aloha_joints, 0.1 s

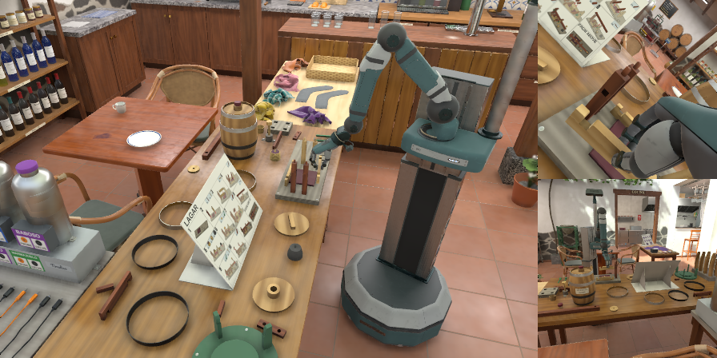R joints 62 36 135 -30 0, 276 -382 122, 1 -2 -100, 47 -88 2, 6, tips 15 37 125, 21 59 125, 4 59 126. Torso joints 758. Base. Camera 1553 277 1049, -66 -48 -57, -59 81 0
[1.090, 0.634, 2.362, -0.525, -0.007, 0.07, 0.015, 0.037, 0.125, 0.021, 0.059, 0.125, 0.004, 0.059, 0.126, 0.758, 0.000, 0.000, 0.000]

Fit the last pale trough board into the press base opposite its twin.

[1.151, 0.719, 2.325, -0.571, -0.018, 0.00, 0.015, 0.057, 0.117, 0.020, 0.046, 0.120, 0.005, 0.051, 0.122, 0.758, 0.000, 0.000, 0.000]
